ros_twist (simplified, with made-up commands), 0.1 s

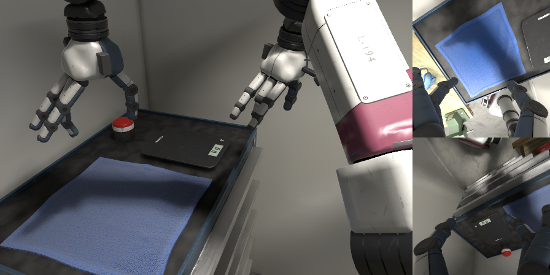R 477 135 1147, 16 6 -98, -32 95 1, 92, tips 0 -58 145, 23 102 129, 0 51 147, -23 102 129. L 511 485 1181, 5 3 -100, 26 -97 -1, 92, tips 0 59 146, 23 -102 129, 0 -52 147, -23 -102 129. Camera -31 522 1425, 80 -36 -48, -41 -91 0

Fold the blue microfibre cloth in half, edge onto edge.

right_twist: {linear: {x: 0.038, y: 0.119, z: -0.080}, angular: {x: 0.11, y: -0.31, z: 0.60}}
right_gripper: {position: 0.074}
right_thumb: {thumb_x: 0.000, thumb_y: 0.026, thumb_z: 0.000}
right_index: {index_x: 0.000, index_y: 0.000, index_z: 0.000}
right_middle: {middle_x: 0.000, middle_y: -0.032, middle_z: 0.000}
right_ring: {ring_x: 0.000, ring_y: 0.000, ring_z: 0.000}
left_twist: {linear: {x: 0.163, y: 0.008, z: -0.106}, angular: {x: 0.04, y: -0.13, z: 0.43}}
left_gripper: {position: 0.075}
left_thumb: {thumb_x: 0.000, thumb_y: -0.025, thumb_z: -0.004}
left_index: {index_x: 0.000, index_y: 0.000, index_z: 0.000}
left_middle: {middle_x: 0.000, middle_y: 0.032, middle_z: 0.001}
left_ring: {ring_x: 0.000, ring_y: 0.000, ring_z: 0.000}
